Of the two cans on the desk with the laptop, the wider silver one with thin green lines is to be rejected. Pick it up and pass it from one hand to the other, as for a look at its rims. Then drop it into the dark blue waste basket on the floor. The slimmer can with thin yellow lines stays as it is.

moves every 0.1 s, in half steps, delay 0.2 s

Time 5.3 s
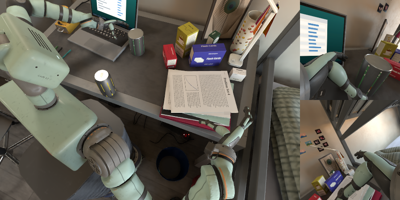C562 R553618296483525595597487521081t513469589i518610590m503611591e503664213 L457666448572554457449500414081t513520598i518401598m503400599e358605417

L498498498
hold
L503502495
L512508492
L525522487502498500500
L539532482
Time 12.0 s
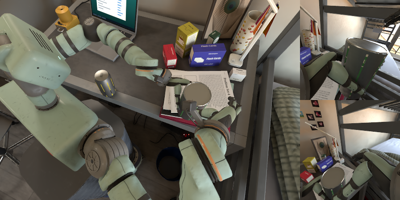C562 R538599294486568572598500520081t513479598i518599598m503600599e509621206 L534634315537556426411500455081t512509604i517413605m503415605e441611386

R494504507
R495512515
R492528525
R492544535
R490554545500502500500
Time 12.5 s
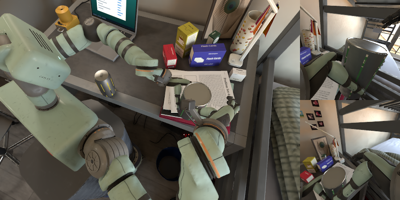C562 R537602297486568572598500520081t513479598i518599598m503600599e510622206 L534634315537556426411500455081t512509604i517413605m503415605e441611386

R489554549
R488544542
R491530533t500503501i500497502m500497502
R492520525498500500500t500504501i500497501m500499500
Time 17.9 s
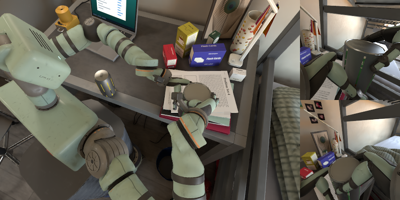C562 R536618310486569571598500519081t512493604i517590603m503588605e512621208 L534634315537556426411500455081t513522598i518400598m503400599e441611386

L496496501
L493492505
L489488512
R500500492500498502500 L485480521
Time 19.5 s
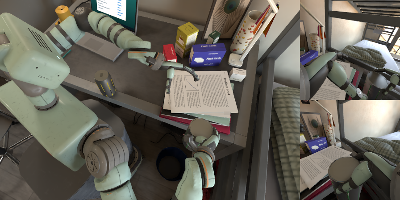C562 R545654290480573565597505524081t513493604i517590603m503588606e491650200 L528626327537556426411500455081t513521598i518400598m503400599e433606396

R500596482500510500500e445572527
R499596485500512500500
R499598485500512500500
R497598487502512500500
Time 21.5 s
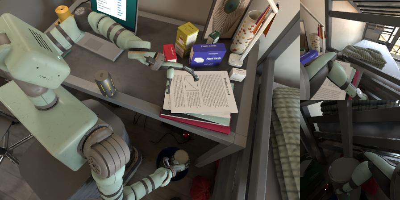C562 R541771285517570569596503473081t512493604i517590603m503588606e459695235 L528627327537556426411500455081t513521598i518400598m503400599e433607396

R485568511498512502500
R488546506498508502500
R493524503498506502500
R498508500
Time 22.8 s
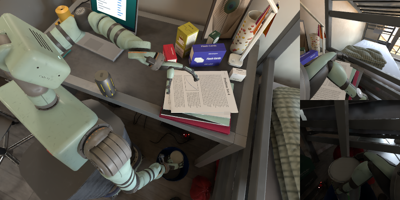C562 R538794288526571565592502460081t512493604i517590603m503588606e472701251 L528627327537556426411500455081t513521598i518400598m503400599e433607395

hold
R498500498 L496502499
R497514495498500500500e504516499 L498516502e505520505
R495530495e497534497 L499534504e510538510
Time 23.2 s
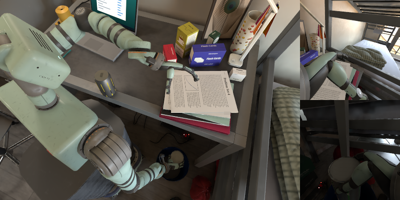C562 R538795288526571565592502460081t512493604i517590603m503588606e473701251 L528627327537556426411500455081t513521598i518400598m503400599e433607395

R497544497e500546502 L499548504e511552513
R498550500500500500500e510546510 L500550502498500500500e513554513
R498544498e505544505 L496544499e511550513
R498534500e495542497 L494534499e511544513
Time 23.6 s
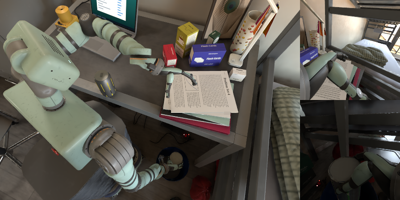C562 R538803288526572564592502460081t512493604i517590603m503588606e474707252 L528636328537556426411500455081t513521598i518400598m503400599e434614397

R498530500e491542496 L495530497e512542511
R500528502i500479504m500481501e491542496 L493528494e514538511
R503516503502500498500e478540489 L493518496502500498500e512532509
R503500503e481524492 L495500497
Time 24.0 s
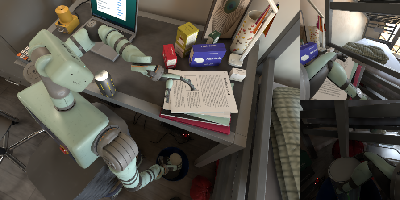C562 R538813288526572564592502460081t512493604i517590603m503588606e474717253 L528645327537556425411499455081t513521598i518400598m503400599e437625400

R500492502e497506497 L495492497
Re506498501
hold
hold
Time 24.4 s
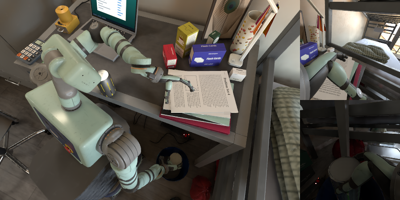C562 R538814289526572565592502460081t512493604i517590603m502588606e470722251 L528646327537556426411500455081t513521598i518400598m503400599e439628401

R500498500t501520502i500485503m501487501
Rt500506501i500496501m500496500
Rt500499500i500501500m500501500
Rt500498500i500501500m500501500
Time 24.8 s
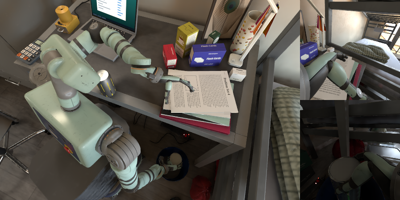C562 R538814289526572565592502460081t513493604i517590602m503588606e471722251 L528647327537556426411500455081t513521598i518400598m503400599e439628401

Rt500498500i500501499m500501499
Rt501499500i500501499m500502499
Rt501496499i500506496m500506496
Rt499489495i501511493m501510494
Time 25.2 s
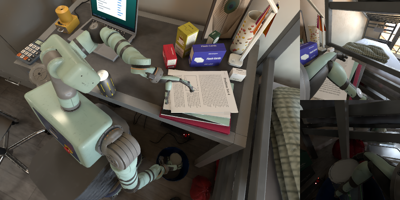C562 R538814289526571565592502460081t512489603i517593601m502590605e471722251 L528646327537556426411500455081t513521598i518400598m503400599e439628402

Ri501509495m501507496
Rt498493496i501505497m501504497
Ri500500501
Rt499500499i500497502m500501499
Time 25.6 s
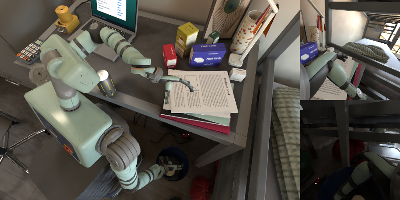C562 R538814288526571565592502460081t511480599i518603596m503599600e471722251 L528647327537556426411500455081t513521598i518400598m503400599e439628401

Rt501500500i500496503
Rt503500500i500497502
hold
hold
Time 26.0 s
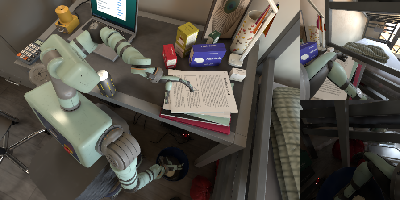C562 R538814288526571565592502460081t511479598i518600598m503600599e471722251 L528647327537556426411500455081t513521598i518400598m503400599e439628401

R498494500
R498484498500498498500
R499472496503498497500
R497452493505498495500
R496430489507496495500
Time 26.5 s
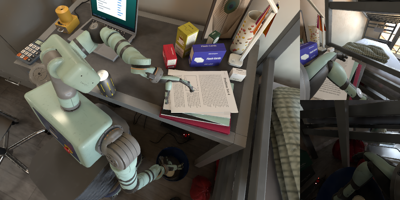C562 R538813288526571565592502461081t513479598i518599598m503600599e470722250 L528647327537556426411500455081t513521598i518400598m503400599e439628401

R495412487508494494500
R492402488510492490500
R494410490510494490500
R496424491510496494500
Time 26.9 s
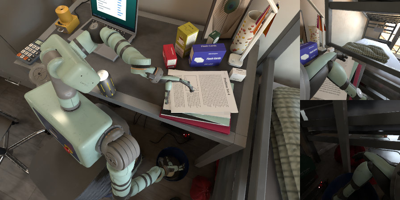C562 R538799286527568569593500464081t513479598i518599598m503600599e460717241 L528647327537556426411500455081t513521598i518400598m503400599e439628401

R495446495507496495500
R497466497
hold
R498494500
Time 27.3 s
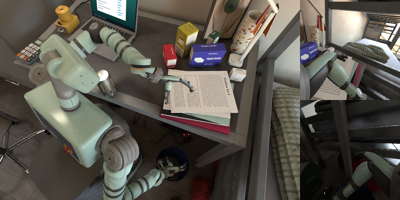C562 R537783284527562573594498467081t513479598i518599598m503600599e454711233 L528647327537556426411500455081t513521598i518400598m503400599e439628402

hold
hold
hold
hold
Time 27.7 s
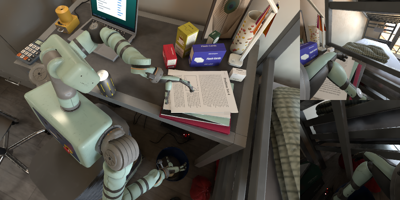C562 R537782284527562574594498467081t513479598i518599598m503600599e453710232 L528647327537556426411500455081t513521598i518400598m503400599e439628402

hold
hold
hold
hold
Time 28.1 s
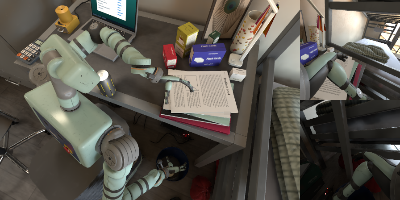C562 R537782284527562574594498467081t513479598i518599598m503600599e453710232 L528647327537556426411500455081t513521598i518400598m503400599e439628402

hold
hold
hold
hold
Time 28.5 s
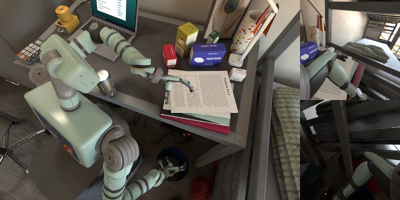C562 R537782284527562574594498467081t513479598i518599598m503600599e453710232 L528647327537556426411500455081t513521598i518400598m503400599e439628402

done
